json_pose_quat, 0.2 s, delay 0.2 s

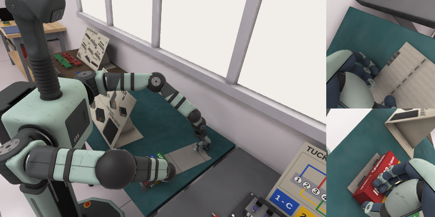R 393 0 909, -1 1 -100, -61 79 2, 26, tips 13 20 104, 18 58 105, 4 58 105, -10 60 102. L 620 260 866, -23 -18 -96, -76 -58 30, 26, tips 13 -13 90, 13 -66 91, 5 -36 63, -9 -34 56. Base. Camera 486 -536 1689, -8 81 -59, 99 14 6
{"right": {"position": [0.393, 0.000, 0.909], "rotation": [0.004, 0.321, -0.947, -0.008], "gripper": 0.026, "thumb": [0.013, 0.020, 0.104], "index": [0.018, 0.058, 0.105], "middle": [0.004, 0.058, 0.105], "ring": [-0.010, 0.060, 0.102]}, "left": {"position": [0.620, 0.260, 0.866], "rotation": [0.135, 0.886, -0.438, -0.064], "gripper": 0.026, "thumb": [0.013, -0.013, 0.090], "index": [0.013, -0.066, 0.091], "middle": [0.005, -0.036, 0.063], "ring": [-0.009, -0.034, 0.056]}, "base": [0.000, 0.000, 0.000]}

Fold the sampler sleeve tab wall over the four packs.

{"right": {"position": [0.393, -0.001, 0.904], "rotation": [0.003, 0.320, -0.947, -0.002], "gripper": 0.029, "index": [0.018, 0.061, 0.106], "middle": [0.003, 0.062, 0.106], "ring": [-0.010, 0.061, 0.102]}, "left": {"position": [0.618, 0.258, 0.886], "rotation": [0.138, 0.886, -0.438, -0.066], "gripper": 0.025, "ring": [-0.008, -0.034, 0.055]}}
